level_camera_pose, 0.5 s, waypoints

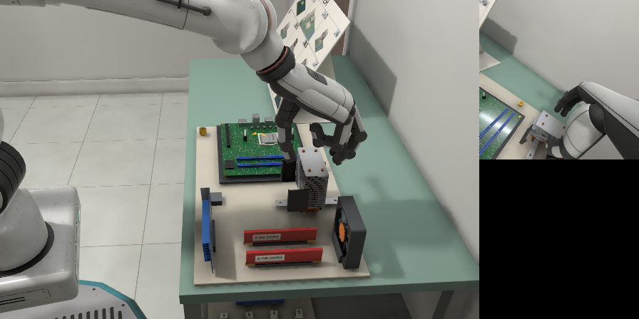R 138 504 727, 1 100 1, 100 -1 6, 65, tips 21 24 176, 34 109 178, 9 110 178, -14 57 94, -30 55 85. Base. Camera 644, 0 58 81, 100 0 0
R535626432501600501600499506065t500500500i500500500m500500500r500500500l500500500 B500500500

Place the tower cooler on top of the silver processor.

R534633432500600500600500506064l500499500
